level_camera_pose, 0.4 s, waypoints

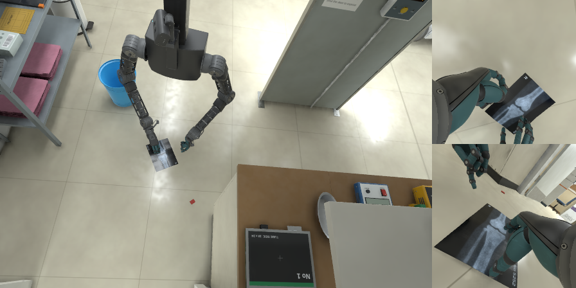R -189 1876 811, 8 98 -16, 41 -18 -89, 95, tips 15 -8 124, 21 103 125, 4 102 126, -12 104 122. L -23 1796 777, -84 50 -20, -48 -87 -13, 0, tips 33 -78 94, 29 -110 121, 6 -40 64, -10 -37 59. Base. Camera 1910, 13 90 42, 99 -15 0
R453969453508598484541482411095t500500500i500500500m500500500r500500500 L494949444416550480452413487000t500500500i500500500m500500500r500500500 B500500500

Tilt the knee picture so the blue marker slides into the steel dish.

R456967451512596475540472413096t500498500 L484949429414549484452413490000t499500500i499500500
